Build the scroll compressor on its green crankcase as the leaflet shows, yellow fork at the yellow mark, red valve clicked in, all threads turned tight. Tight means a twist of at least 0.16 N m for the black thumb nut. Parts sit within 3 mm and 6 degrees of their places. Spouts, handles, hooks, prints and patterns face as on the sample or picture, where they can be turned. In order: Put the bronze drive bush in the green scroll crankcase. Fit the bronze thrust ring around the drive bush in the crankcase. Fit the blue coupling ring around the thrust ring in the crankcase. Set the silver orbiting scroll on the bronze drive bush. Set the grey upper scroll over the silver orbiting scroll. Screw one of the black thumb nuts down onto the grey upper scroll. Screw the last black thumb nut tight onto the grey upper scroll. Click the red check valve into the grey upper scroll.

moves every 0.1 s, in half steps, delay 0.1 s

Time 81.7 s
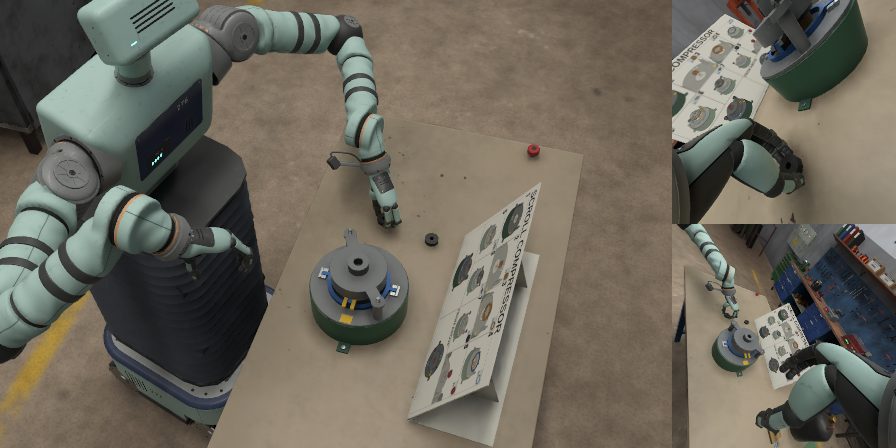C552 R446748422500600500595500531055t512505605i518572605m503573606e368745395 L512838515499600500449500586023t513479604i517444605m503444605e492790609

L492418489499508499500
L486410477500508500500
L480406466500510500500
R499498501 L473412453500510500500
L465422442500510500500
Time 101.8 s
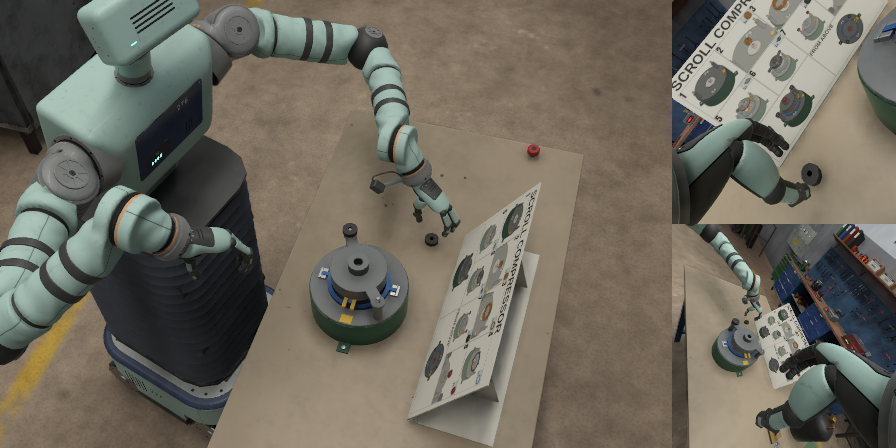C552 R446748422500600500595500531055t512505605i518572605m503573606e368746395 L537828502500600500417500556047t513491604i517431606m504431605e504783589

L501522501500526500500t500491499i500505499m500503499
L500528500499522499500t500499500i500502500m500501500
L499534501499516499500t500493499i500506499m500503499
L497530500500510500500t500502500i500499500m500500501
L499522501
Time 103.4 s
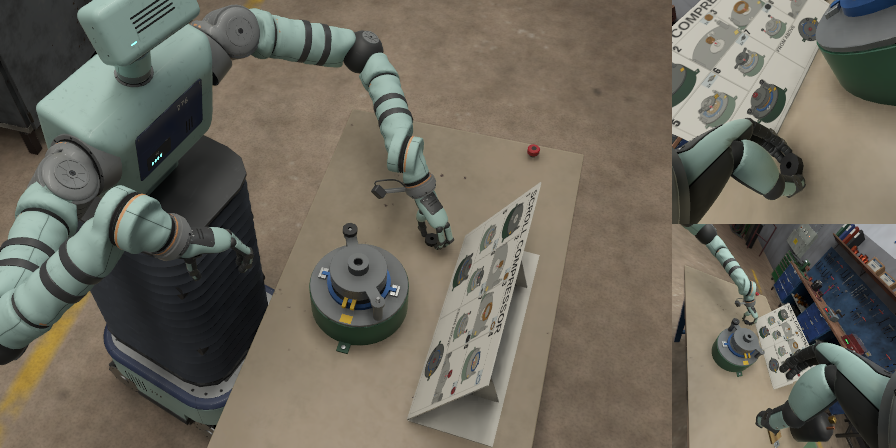C552 R446748422500600500595500531055t512505605i518572605m503573606e368746395 L537839502500600500432500573027t513481604i517442605m504443605e502787590

Lt500499500i500501500m499500500
Lt500493499i500503499m500501499
Lt501486497i500505498m500501499
Lt501486497i500507498m500503499
Lt501487497i500508498m500505499
hold
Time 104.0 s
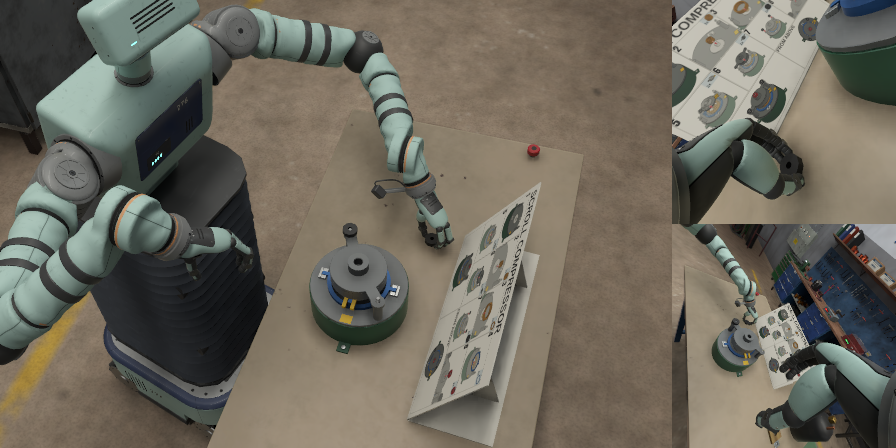C552 R446748422500600500595500531055t512505605i518572605m503573606e368746395 L537839502500600500432500573024t513480604i518443605m503444605e502787590

hold
L499488501500498500500
L499470501500494500500
L497448497500490500500
L492428489500486500500
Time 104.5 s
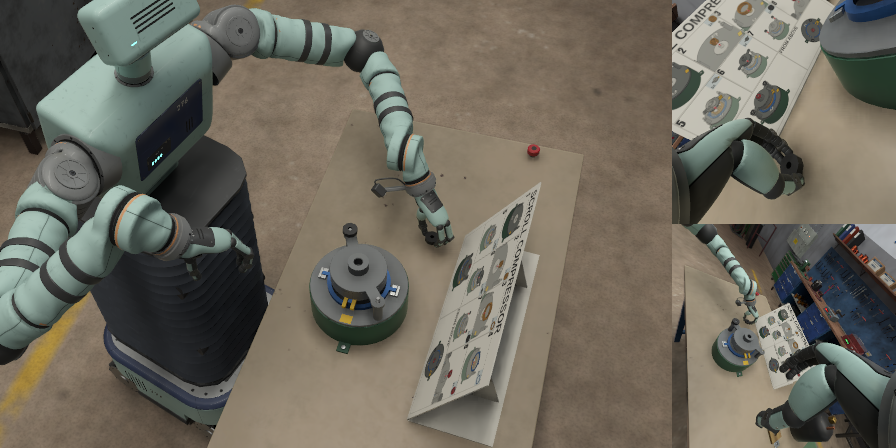C552 R447748422500600500595500531055t512505605i518572605m503573606e368746395 L537837502500600500431500572023t513480604i518443605m503444605e503786591

L485416476500482500500
L476414459500480500500
L469420443500478500500
L464430432500478500500
L460440425500480500500
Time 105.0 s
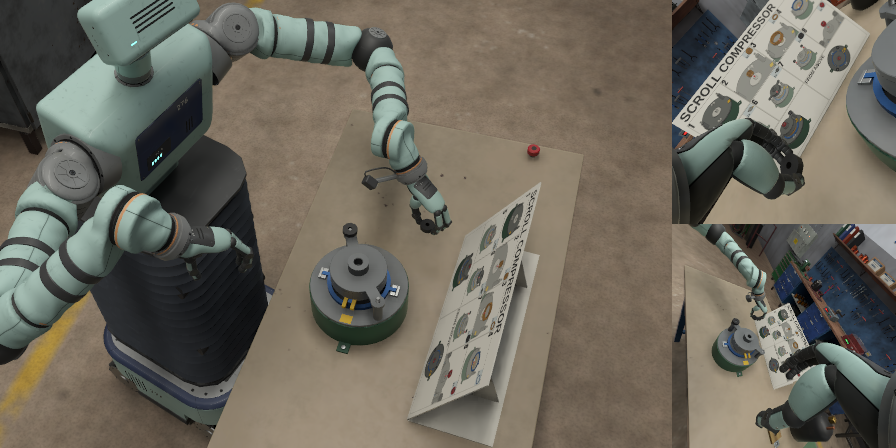C552 R446748422500600500595500531055t512505605i518572605m503573606e368746395 L532816493500600500419500559023t513480604i518443605m503444605e507779581

L457450419500480500500
L455458418500480500500
L454462416500480500500
L453466415500480500500
L453470415499482499500
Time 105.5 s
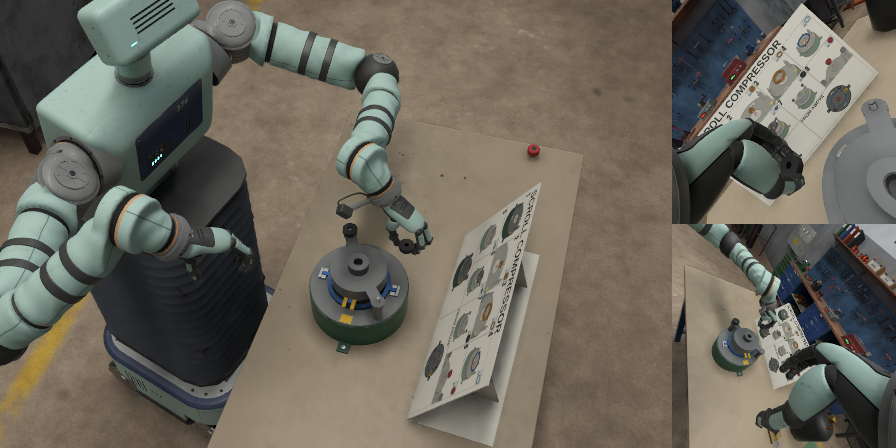C552 R446748422500600500595500531055t512505605i518572605m503573606e368746395 L520803470500600500409500542023t513480604i518443605m503444605e508773553

L455476418499480499500
L457486425500480500500
L465502442500482500500
L479520467497486500500
L492522489497492500500
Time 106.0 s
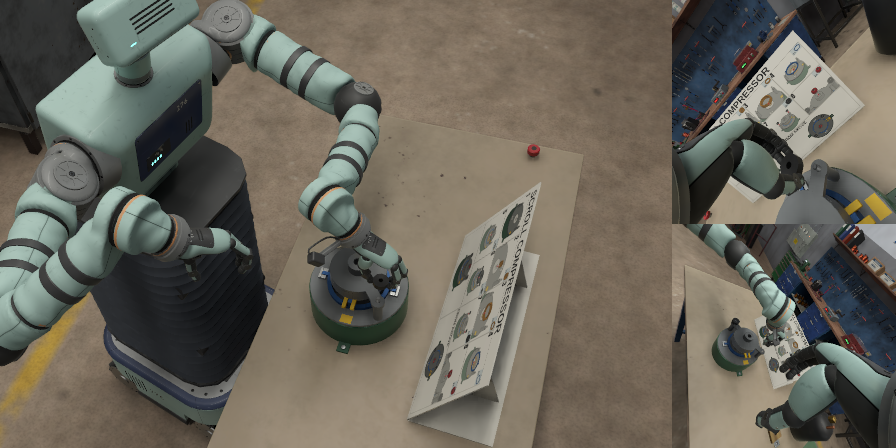C552 R446748422500600500595500531055t512505605i518572605m503573606e368746395 L508800448500600501403500524023t513480604i518443605m503444605e498767527

hold
hold
hold
hold
L500500503
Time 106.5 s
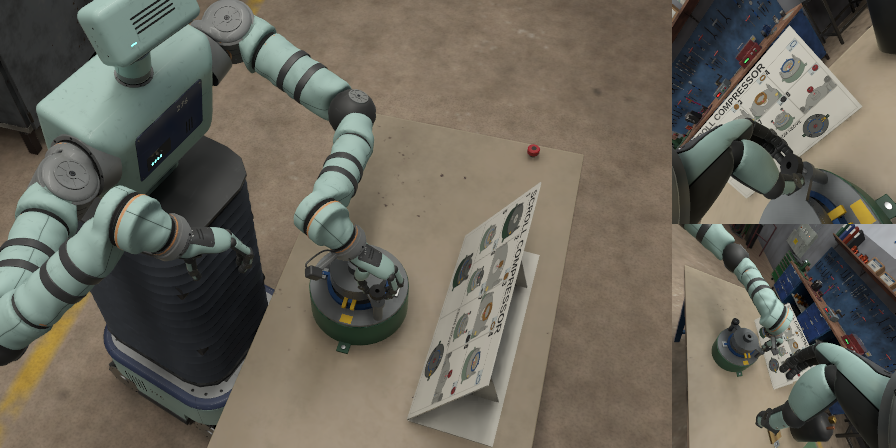C552 R446748422500600500595500531055t512505605i518572605m503573606e368746395 L507803446500600500402500520023t513480604i518443605m503444605e496768525

L500504503500498500500
L500506503
L500506503
L500506503
L500506503
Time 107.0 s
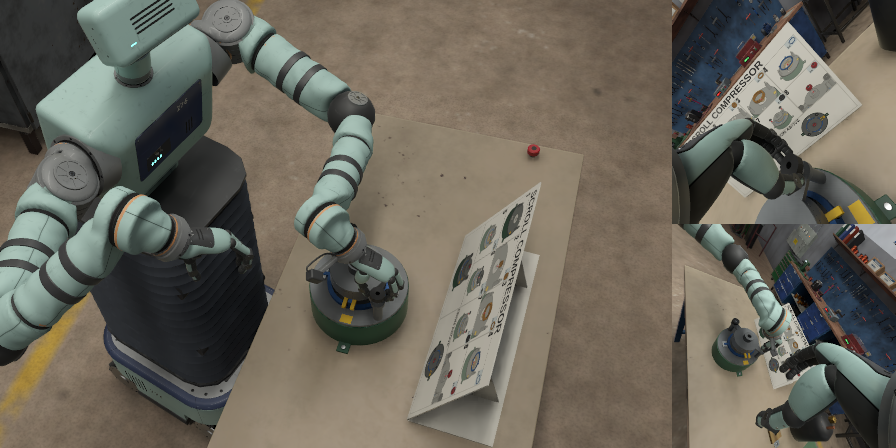C552 R446748422500600500595500531055t512505605i518572605m503573606e368746395 L507805446500600501402500520023t513480604i518443605m503444605e496769525

L499508504
L499508504
L499506501
hold
L499496504
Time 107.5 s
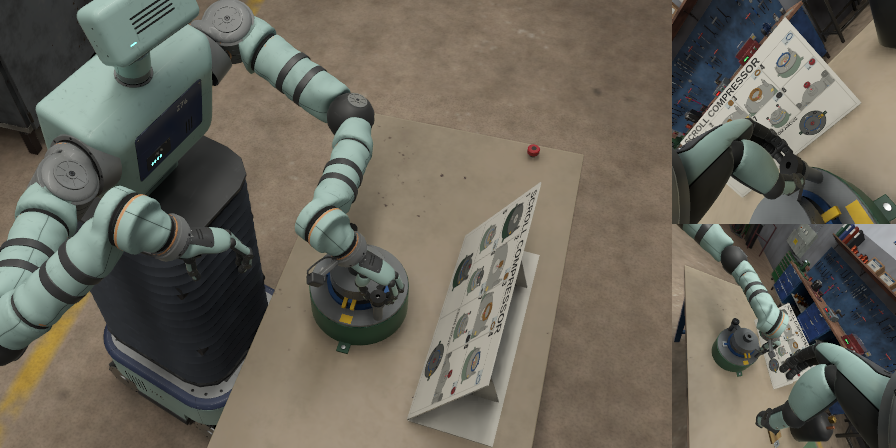C552 R446748422500600500595500531055t512505605i518572605m503573606e368746395 L508807446500600500402500519023t513480604i518443605m503444605e496770525

hold
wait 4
Lt501491499i499506499m501504499
L499496501t500498500i500502500m500501500
Lt500501500i500499500m500499500
L496498499t500501500i500498500m500498500
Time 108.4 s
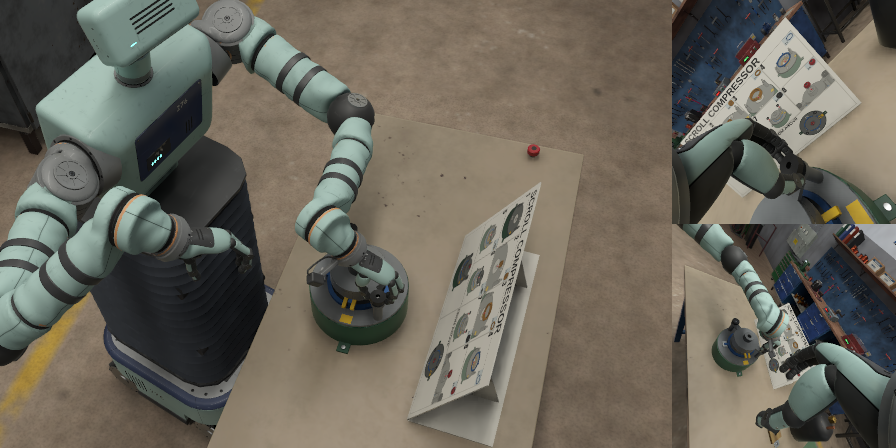C552 R446748422500600500595500531055t512505605i518572605m503573606e368746395 L508807446500600501402500519024t513480604i518443605m503444605e496770525

L487498482
L480496466
L496496473t500499500
L517496497m500503499
L524496544m500499500
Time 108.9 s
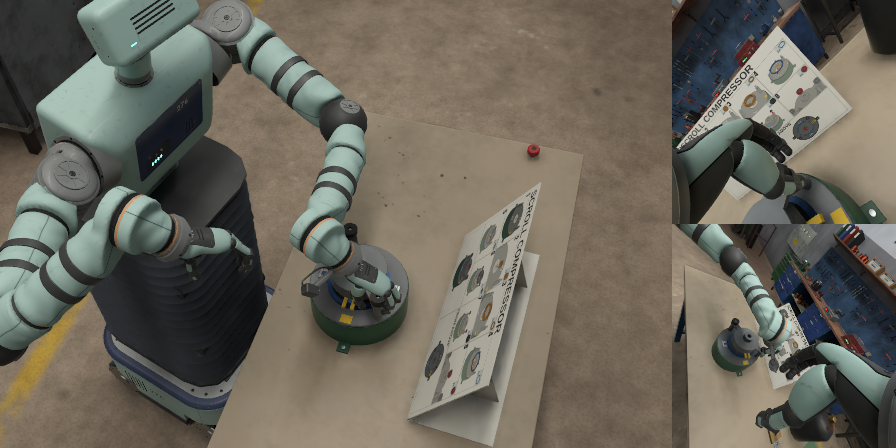C552 R446748422500600500595500531055t512505605i518572605m503573606e368746395 L506807440500600501402500519027t513481604i518441605m503441606e492769520

L518496581i500499500
L500498565t498500500m500498500
L480498522500500500500t498496499
L472498463500500500500t499499500
L479496422
